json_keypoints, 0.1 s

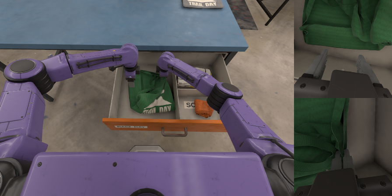R 656 -102 632, 30 0 -95, 95 -1 30, 7. L 542 85 737, 9 4 -100, -100 2 -9, 70. Base. Head 0 63. Camera 113 0 1346, 45 0 -89, 0 -100 0
{"right": {"points": [620.2, -101.2, 746.5, 642.8, -101.5, 627.8, 668.9, -101.9, 635.9]}, "left": {"points": [531.1, 80.6, 856.9, 497.5, 85.9, 733.4, 586.7, 84.4, 741.5]}, "base": [0.0, 0.0, 0.000], "head": [0.000, 1.100]}

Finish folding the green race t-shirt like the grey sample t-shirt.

{"right": {"points": [620.1, -101.8, 744.5, 642.8, -102.0, 625.9, 668.7, -102.5, 633.9]}, "left": {"points": [503.8, 81.3, 857.3, 459.6, 82.2, 737.1, 549.1, 80.7, 737.5]}, "base": [0.1, 0.0, 0.000]}
